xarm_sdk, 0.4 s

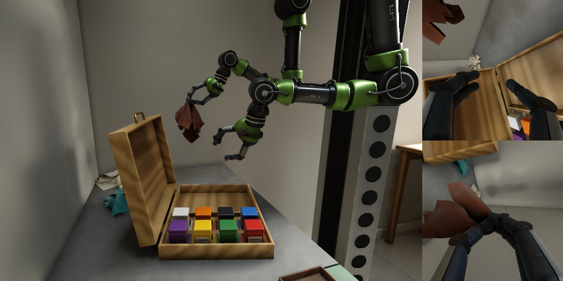R 534 -162 361, 88 8 -47, 47 4 88, 0, tips 0 -5 146, 12 1 145, -12 6 148. L 426 98 204, 59 -52 -62, -48 38 -79, 46, tips 0 32 145, 12 -31 147, -12 -31 147. Base. Camera 530 827 399, -8 -97 -22, -100 9 0
right.set_servo_cartesian([534.2, -161.6, 361.4, 117.9, 0.1, 95.0])
right.set_gripper_position(0)
right.move_thumb(0.0, -5.0, 145.6)
right.move_index(11.5, 0.7, 145.5)
right.move_middle(-11.5, 5.5, 148.0)
left.set_servo_cartesian([425.6, 98.1, 204.0, -128.0, -1.5, -130.2])
left.set_gripper_position(309)
left.move_thumb(0.0, 32.0, 145.5)
left.move_index(11.5, -30.7, 146.7)
left.move_middle(-11.5, -30.9, 146.6)
base.move(0.0, 0.0, 0.0)

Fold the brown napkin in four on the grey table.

right.move_thumb(0.0, 12.1, 136.3)
right.move_index(11.5, -8.7, 140.7)
right.move_middle(-11.5, -11.2, 140.3)
left.set_servo_cartesian([429.2, 34.5, 210.4, -115.5, -2.4, -144.3])
left.set_gripper_position(306)
left.move_thumb(0.0, 31.8, 145.4)
left.move_index(11.5, -30.5, 146.7)
left.move_middle(-11.5, -30.7, 146.6)
